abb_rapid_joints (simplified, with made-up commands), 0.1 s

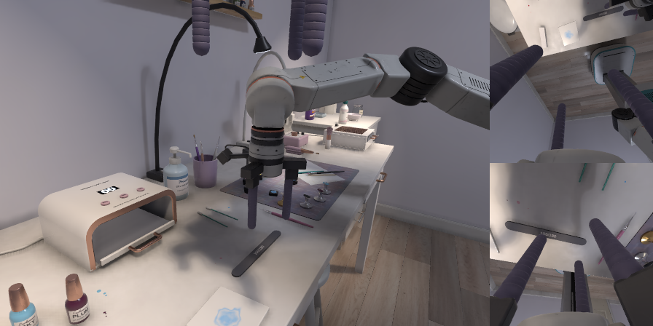R joints 113 -18 66 52 96 98 -30, 600 233 59, 0 0 -100, 88 -47 0, 80. L joints 159 -16 -54 84 65 -117 -9, 494 445 372, 0 0 -100, 0 -100 0, 116. Torso joints 515. Camera 349 713 349, 50 -80 -31, -84 -54 3
T_ROB_R: MoveAbsJ [112.9,-18.0,66.2,51.6,96.4,97.9,-29.6], v10, fine, tool0;
T_ROB_R: g_MoveTo 79.8;
T_ROB_L: MoveAbsJ [158.7,-15.7,-53.6,83.5,65.4,-116.6,-8.9], v10, fine, tool0;
T_ROB_L: g_MoveTo 116.0;
Set_torso [514.7];

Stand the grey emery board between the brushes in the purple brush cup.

T_ROB_R: MoveAbsJ [111.3,-18.5,65.7,51.0,96.1,96.8,-27.1], v100, fine, tool0;
